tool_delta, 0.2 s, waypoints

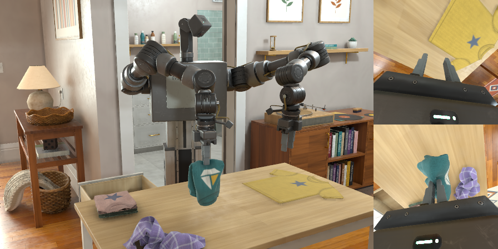R 62 418 1348, 0 100 0, 24 0 -97, 7. L 391 410 1497, -4 100 8, 68 -3 73, 41. Base. Camera 1445, 0 21 98, 100 1 0

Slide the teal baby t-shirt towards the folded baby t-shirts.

R494504505499500489499 L500500500 B500500500
